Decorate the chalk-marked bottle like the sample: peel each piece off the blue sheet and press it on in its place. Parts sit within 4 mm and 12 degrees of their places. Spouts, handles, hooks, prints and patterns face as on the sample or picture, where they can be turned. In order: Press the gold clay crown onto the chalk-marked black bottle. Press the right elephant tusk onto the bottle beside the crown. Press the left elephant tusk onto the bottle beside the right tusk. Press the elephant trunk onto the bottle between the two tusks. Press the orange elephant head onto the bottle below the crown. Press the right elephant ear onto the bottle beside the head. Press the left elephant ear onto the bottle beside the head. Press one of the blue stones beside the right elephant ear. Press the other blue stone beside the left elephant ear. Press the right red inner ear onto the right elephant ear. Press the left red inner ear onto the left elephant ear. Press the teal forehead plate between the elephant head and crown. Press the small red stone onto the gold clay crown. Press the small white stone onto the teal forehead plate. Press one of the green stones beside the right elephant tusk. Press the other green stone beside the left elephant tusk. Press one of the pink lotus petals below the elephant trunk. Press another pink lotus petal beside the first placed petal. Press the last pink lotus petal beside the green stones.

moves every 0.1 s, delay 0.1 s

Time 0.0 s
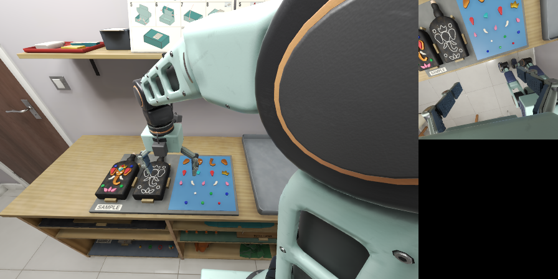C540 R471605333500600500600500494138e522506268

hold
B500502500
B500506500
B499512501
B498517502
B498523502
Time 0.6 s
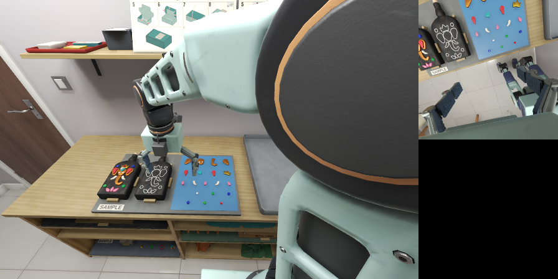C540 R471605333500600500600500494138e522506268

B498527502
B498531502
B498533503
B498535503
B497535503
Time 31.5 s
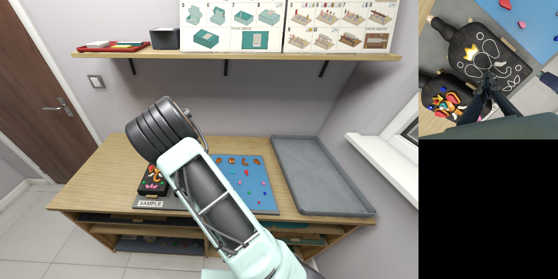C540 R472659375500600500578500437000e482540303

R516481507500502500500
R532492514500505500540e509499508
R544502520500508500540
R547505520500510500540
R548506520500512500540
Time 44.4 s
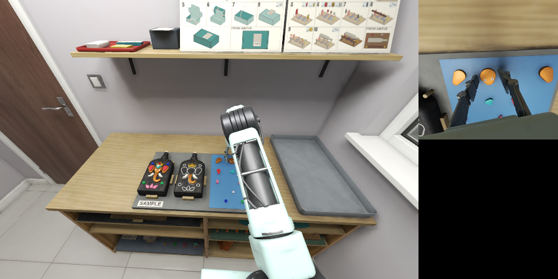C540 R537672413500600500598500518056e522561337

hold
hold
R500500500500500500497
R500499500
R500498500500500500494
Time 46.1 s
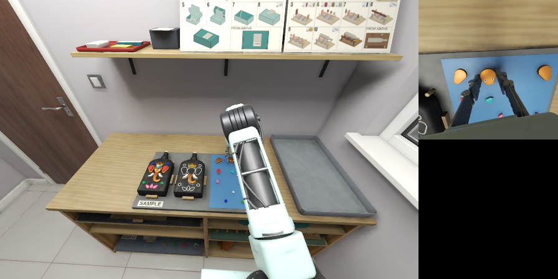C540 R536670413500600500599500516042e522560337

R473476487499504500500
R463478482499504500500
R456482478499504500500
R453485476500504500500e470481478
R452488476500504500500
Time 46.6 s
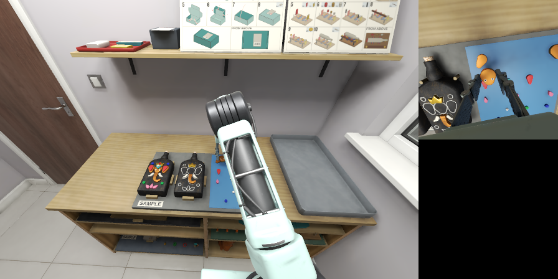C540 R518658404500600500600500508042e512548328

R452491477499504500500
R452493476499504500500
R453495476499504500500
R455496477499504500500
R459499479499504500500
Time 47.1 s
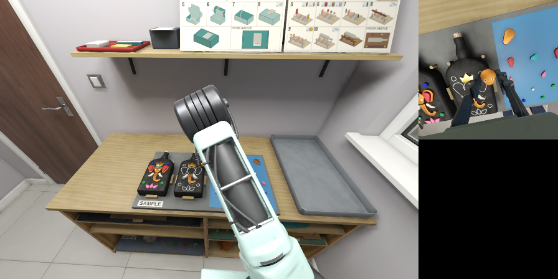C540 R492654391500600500600500500042e498540316

R466501483500504500500
R475503488500503500500
R486504493
R494505497
R498503499500500501500
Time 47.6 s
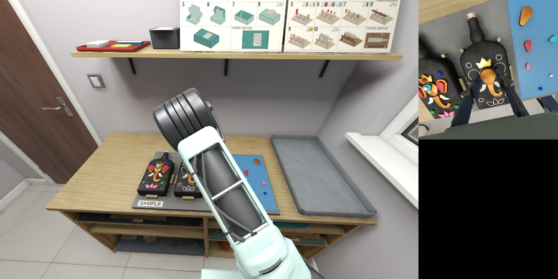C540 R478655384501600500600499495042e490540310

hold
hold
hold
hold
R500501500500498500500
R500503501500497500500
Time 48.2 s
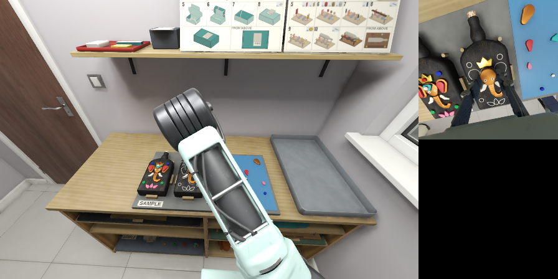C540 R478656384500600500600500496042e490540310

R500507501500498500500
R500510500
R500508500
R500505500
hold
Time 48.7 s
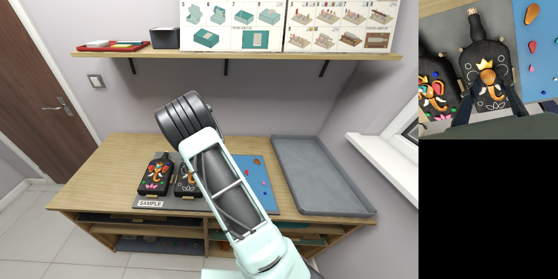C540 R478659384500600500600500498042e490541312

hold
R499501500500500500510
R499501500500500500506
hold
hold
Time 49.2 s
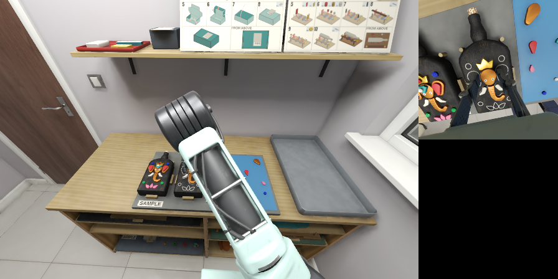C540 R478659384500600500600500498048e490542312

R500497500
R500492500e498497496
R500491500500500500471
R500495499
hold
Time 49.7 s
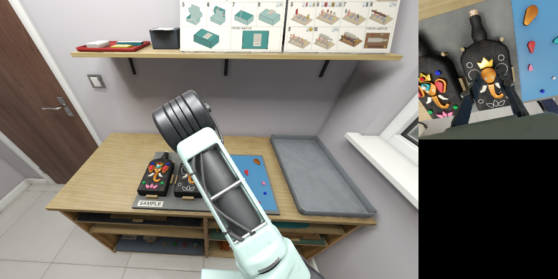C540 R478657384500600500600500498037e490541311

hold
hold
hold
R500502500
R500506500
R500507500
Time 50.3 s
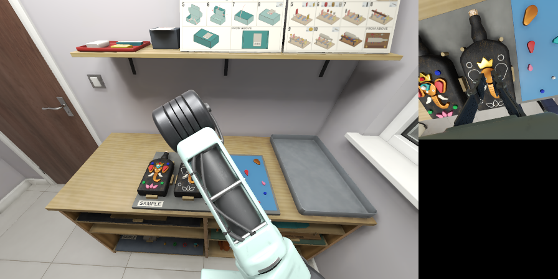C540 R478657384500600500600500498019e490541311

R500505500
hold
hold
R500491500
R503480502500499500500
R515480511500494500500
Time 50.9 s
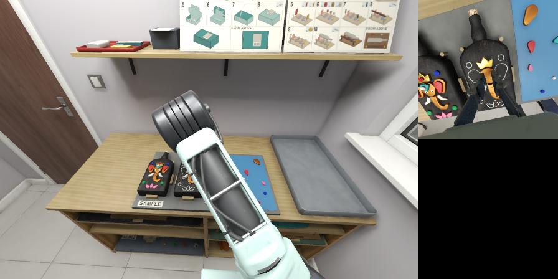C540 R478657384500600500600500498019e490540310

R527489520500488500540
R534500526500480501540
R535504526500474501540
R536506526500471500534
R536508527500470500500
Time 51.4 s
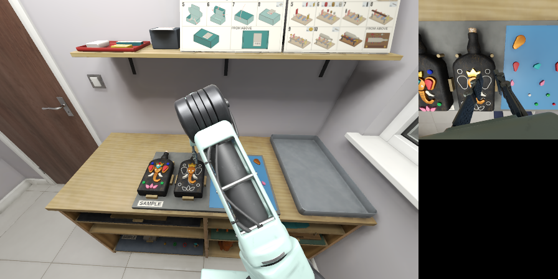C540 R492652394500600500596500526039e500540318

R534512526501469500500
R534514525501469501500e522517520
R532518523501469501500e522520520
R529521521501470500500
R521522516501474500500
